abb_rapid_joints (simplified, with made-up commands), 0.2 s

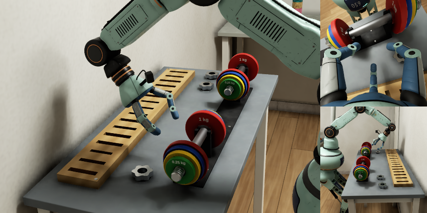R joints 2 40 79 4 93 -40, 405 2 113, -65 9 -75, 62 63 -47, 70, tips 0 -43 147, 37 21 146, -37 21 147. Torso joints 245. Base. Camera 1 927 635, 36 -83 -42, -93 -37 -6
MoveAbsJ [2.0,39.5,79.4,4.1,92.9,-40.4], v10, fine, tool0;
g_MoveTo 69.5;
Set_thumb [0.0,-43.0,146.5];
Set_index [36.8,21.2,146.3];
Set_middle [-37.2,21.3,146.6];
Set_torso [244.6];
Set_base [0.0,0.0,0.0];

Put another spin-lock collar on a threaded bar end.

MoveAbsJ [-3.1,41.2,77.9,1.0,92.1,-29.3], v200, fine, tool0;
Set_thumb [0.0,-43.2,146.5];
Set_index [36.3,21.1,146.2];
Set_middle [-37.4,21.4,146.6];
